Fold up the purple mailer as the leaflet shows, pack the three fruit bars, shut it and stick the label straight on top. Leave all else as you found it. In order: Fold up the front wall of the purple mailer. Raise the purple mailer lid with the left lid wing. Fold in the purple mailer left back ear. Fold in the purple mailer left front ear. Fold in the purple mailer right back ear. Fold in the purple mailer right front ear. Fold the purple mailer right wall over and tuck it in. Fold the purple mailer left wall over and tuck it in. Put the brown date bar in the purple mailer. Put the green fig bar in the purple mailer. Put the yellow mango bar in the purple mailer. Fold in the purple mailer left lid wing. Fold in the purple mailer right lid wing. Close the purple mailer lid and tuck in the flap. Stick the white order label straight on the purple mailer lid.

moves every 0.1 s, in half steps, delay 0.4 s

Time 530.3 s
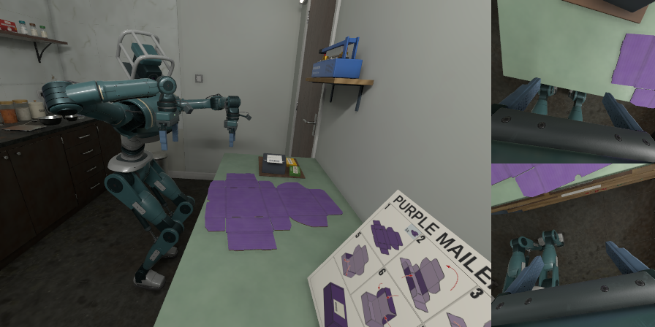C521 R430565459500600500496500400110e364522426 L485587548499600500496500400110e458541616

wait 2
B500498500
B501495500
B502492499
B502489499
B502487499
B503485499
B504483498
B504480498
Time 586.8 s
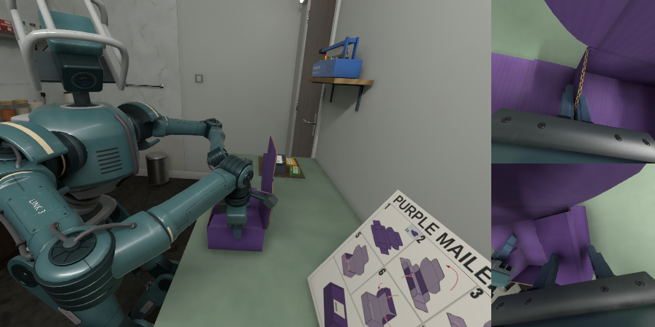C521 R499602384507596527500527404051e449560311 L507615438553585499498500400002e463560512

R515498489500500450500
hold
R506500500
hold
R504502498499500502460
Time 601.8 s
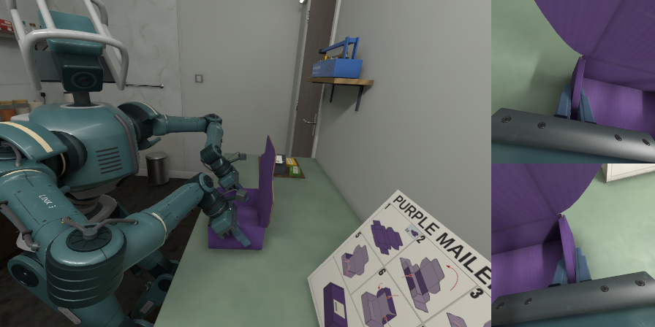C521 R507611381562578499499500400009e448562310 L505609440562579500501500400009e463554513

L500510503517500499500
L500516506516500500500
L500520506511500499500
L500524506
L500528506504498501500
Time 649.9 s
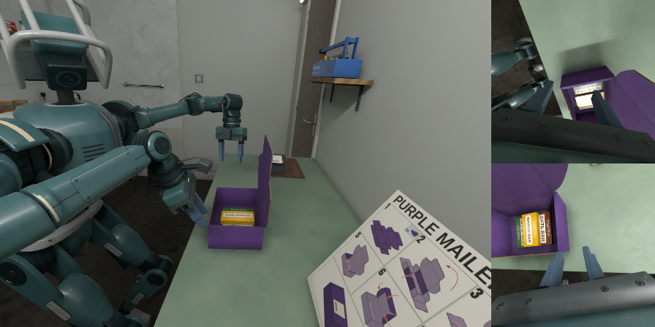C521 R479584369544588517513513402034e418549295 L488578454500598482591493459068e442534521

hold
hold
hold
hold
hold
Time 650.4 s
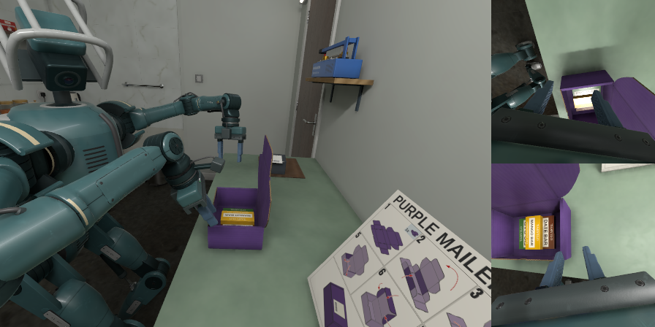C521 R483584370543588520519513403034e429549292 L487578455501598482593493465068e436534520

R508482491513526519510 L508482506492488503476
R517462480524550536500 L517464514484476510500
R522450477529562543500 L522454521478472510500
R524452478528564545500 L523454519478472510500
R525454477525566545500 L523456519479474509500
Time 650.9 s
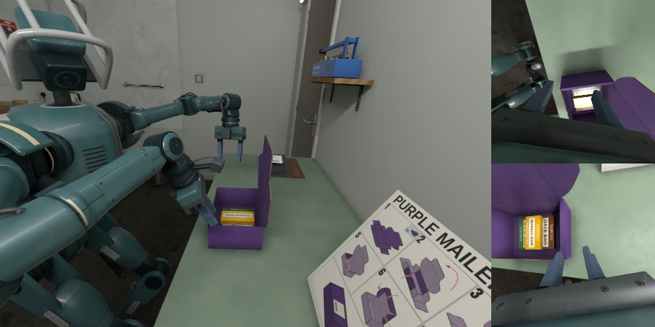C521 R483584370542589520518514403034e429549292 L487578455501598482594493465068e436534519

R528452476523566544500 L526458519478476507500
R529454478522566542500 L530464517475478508500
R531456479522568542500 L535470514474480506500
R534460479522568542500 L540480508475484505500
R537464481523568541500 L544488501478490505500
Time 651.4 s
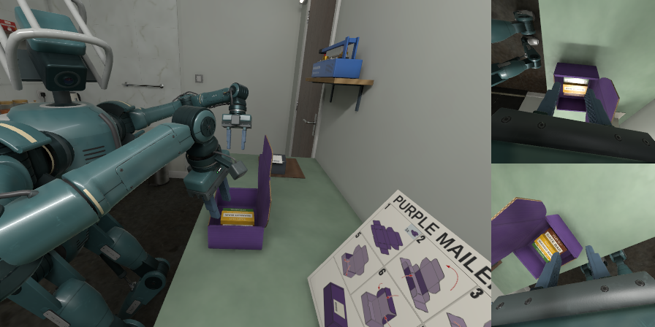C521 R489571364518595526454532417044e433545295 L493566460499593464599498490044e434533521

R540472487526566540500e511488515 L544498498487494502500
R545484494529562540500 L542506494
R557496498527550533500 L539512491
R571506506520538522500 L537516487
R579522515511522512500 L536522486
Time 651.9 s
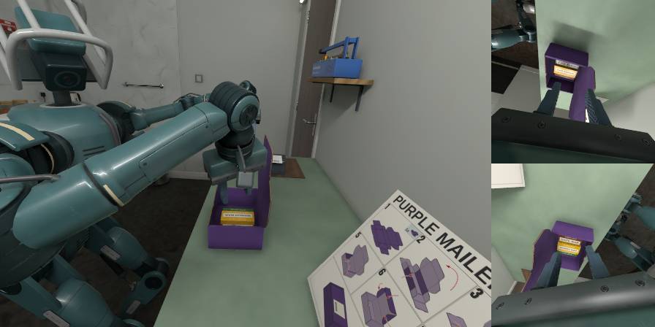C521 R497560359502592540407516467044e438541300 L503560463500583444600503505044e435535521

R574534524 L530524486
R547528519 L518516491
R518512507 L507506498500500500500
hold
R500500500 L498500499
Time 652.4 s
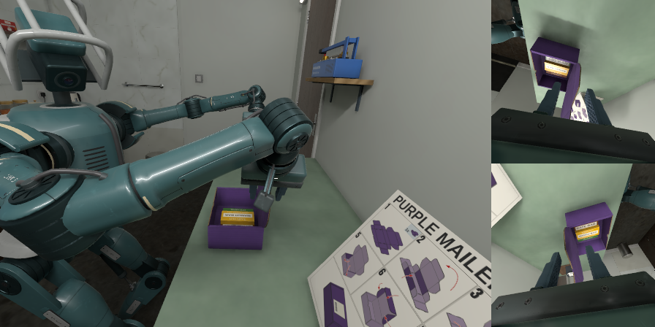C521 R514562360498583556400496502044e445541309 L513564460501583444600503505044e442536513

R500502503 L500502497
R492512509 L500512487500502500500
R486524514 L501524474500504500500e502500494
R489534519 L499536470e503506497
R495538525 L499538476e504512498
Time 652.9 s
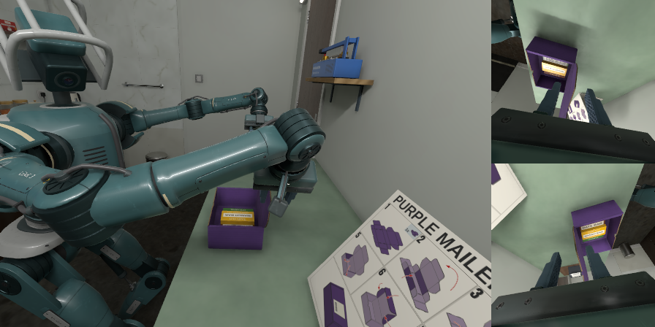C521 R518564362499583556400497502044e449541315 L514566459501583444600503505044e444537510

R499536526 L500536482e503520500
R499534523 L501530480e505518497
R499530520 L500528479e503510497
R500528518 L500526482e503510497
R501516511 L501516490
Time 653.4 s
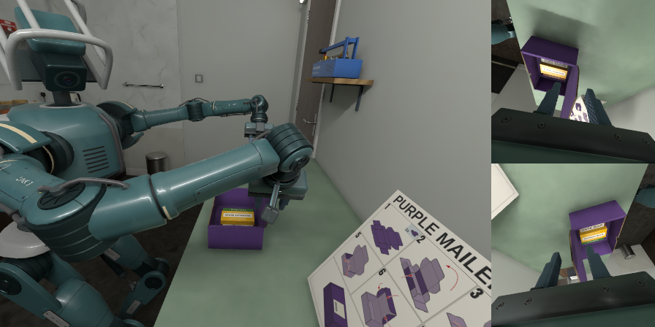C521 R516572367499583556400497502044e448545313 L514573453500583444600503503044e445539510

hold
hold
R500500500
L500500500
hold
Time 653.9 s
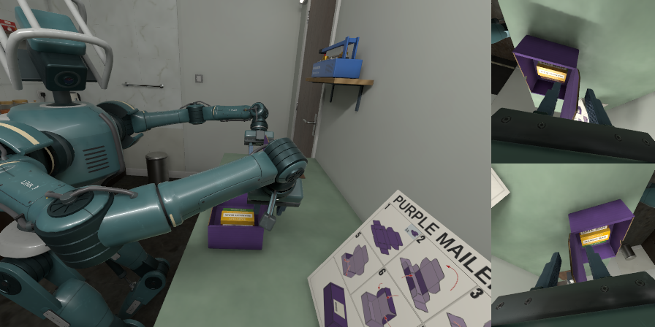C521 R516578371499583556400497502044e448548314 L515579449500583444600503503044e446542509

hold
R499498502
L499498502
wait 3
R501500498500500500460 L501500498500500500460
R500500500500500500460 L500500500500500500460
R500500500500500500460 L500502500500500500460
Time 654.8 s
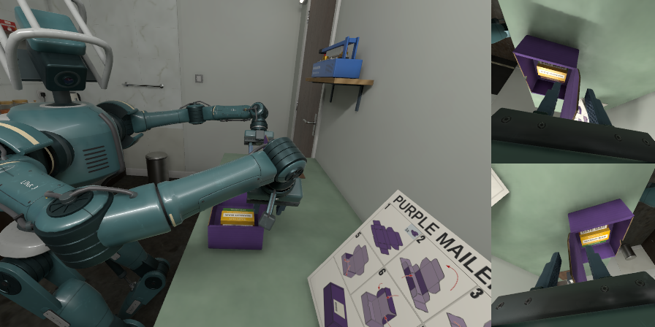C521 R516578371499583556400497502044e448548313 L514579449500583444600503504044e446542509

L500502500500500500465
hold
hold
hold
hold
hold
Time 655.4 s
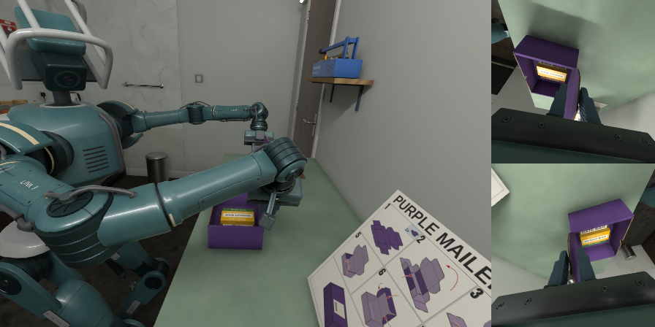C521 R516578371499583556400497502013e448548313 L514579449500583444600503504017e446542509

hold
R487500502500526500500 L487500497501476498500
R476500503501550498500 L477500496501450498500
R468500507500562497500 L470500493500440497500
R471500509501562498500 L472500489500438497500
R471500515501564498500 L472500487500434497500
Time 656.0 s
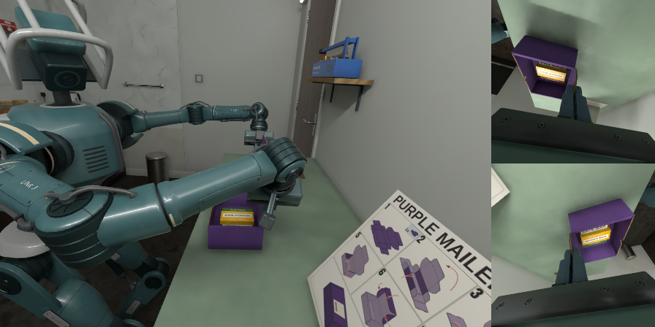C521 R516578371500583556400498504002e448548313 L514579449501583444600503505002e446542509

R469502518501568498500 L472502484500430497500
R471502522501572498500 L473504479500428497500
R474504525503572497500 L475504476498428496500
R477506527504572495500 L478506473497428495500e518466473
R480506530505570497500 L481506470495428493500
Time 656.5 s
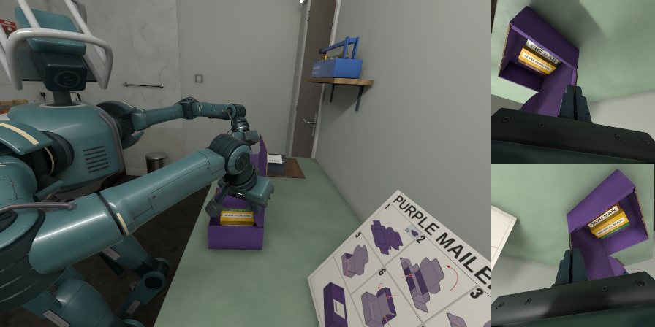C521 R509578373533582546418501557002e437548299 L507579447534582455581499558002e434539522

R484508531507568495500e542484549 L483506470495430493500
R487508531508566494500e547486561 L488508471494434492500
R488510527508556491500 L489510472493444489500
R487512521508544488500 L490512478493456486500
R486516514507528482500 L487516484496472480500
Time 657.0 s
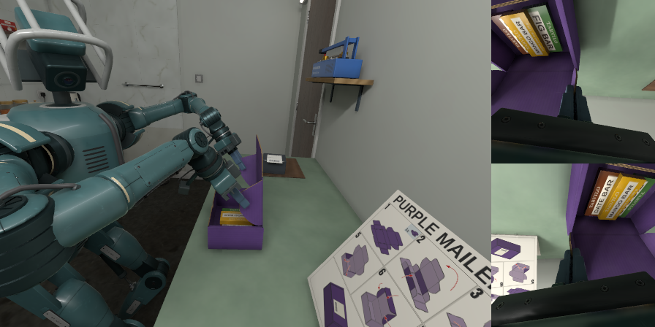C521 R503578379560578516471503596002e439545301 L501580441560578484528498596002e436531519

R484520507504514477500 L485520490497486476500
R483522504504506474500 L484522494499496473500
R483524504502502473500 L484524497501498472500
R485522503502500476500 L486524498499500473500
R486522504501500477500 L488524498499500476500e513520485
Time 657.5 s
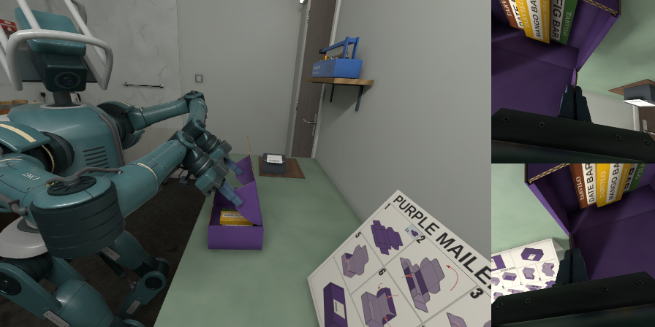C521 R500581384574567494511497599002e448544313 L498582436574567508487503599002e446529505

R487520502501500480500e503506508 L491522498500502479500
R489522504500498482500e510470519 L491522498501502480500
R489522504500498484500e517422538 L493522499500502482500e510520485
R490522502499498486500e521392565 L494522498501502483500e514476459
R492522501499498486500e518386586 L496520499500502484500e515432426
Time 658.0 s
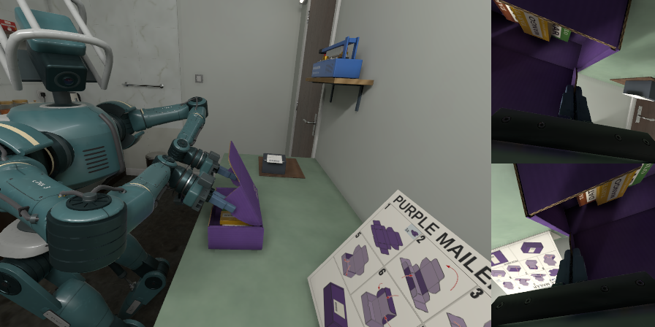C521 R496586384589545492512493599002e448551314 L494586436589545509487507599002e449535502

R494522498498496487500e512408594 L497520500502502486500e511426407
R497516497497498492500e505444565 L499514502502502491500e506450434
Re502480525
hold
hold
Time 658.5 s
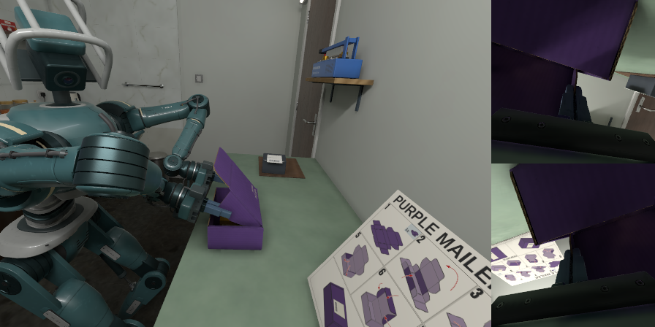C521 R494589385596526493510491599002e453533327 L492591436596527508489509599002e452532492

L503504500500500503540
L503504500500500503540
L503502500500500503540
L503500500499500502540
L503500500500500500537
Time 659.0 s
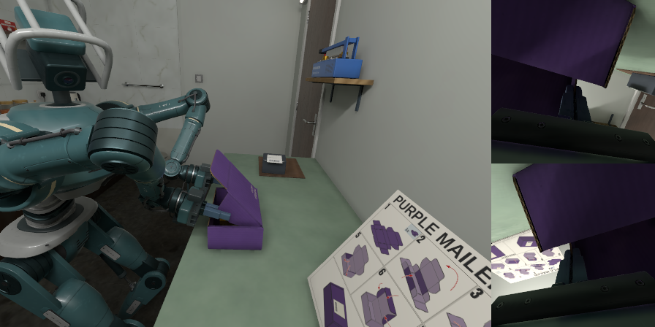C521 R493590385597523494508491599002e453526335 L492592436597523508490508599002e453526483

hold
hold
L500500500
hold
hold
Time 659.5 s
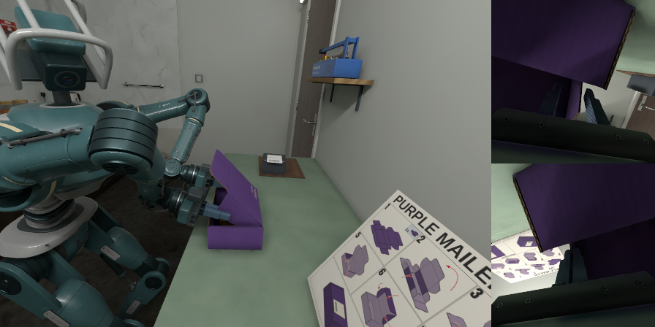C521 R493590385597523494508491599002e453526335 L492592436597524507491508599045e453526484

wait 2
L497500500
L473496498
L449490496500500503500
R501504498499500504500 L438480499502498513500
R500504497499498504500e497490500 L445470509505496525500e481458523
R498506496496496505500e496482507 L466468524509492547500e457434560
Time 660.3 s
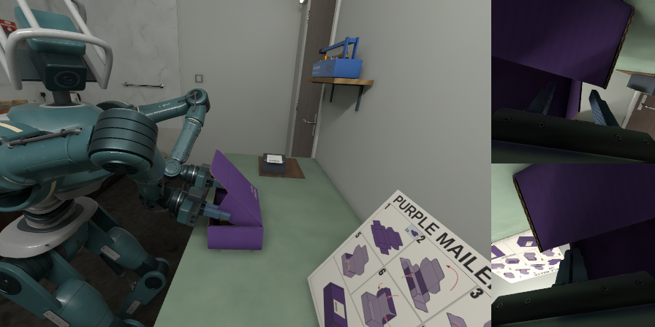C521 R493590385597523494508491599002e453526335 L491592436597524507490508599060e453526484

R498506496495494503500e494474513 L483468535513490569500e435426592
R495506496492492503500e492464522 L492460543513496580500
R494504495492492503500e490456531 L497448547511506580500
R494504495495494503500e492468522 L502442547513526569500
Re495484509 L508444543517550554500
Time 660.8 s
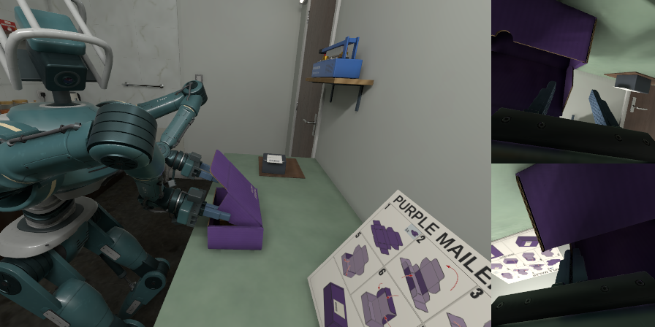C521 R493590384597523496506493600002e453524336 L479586439587547513485500599060e449519489

L510442532522566545500
L509436518523570538500
L507428501523574535500
L505426491521576531500
L503430481519580527500
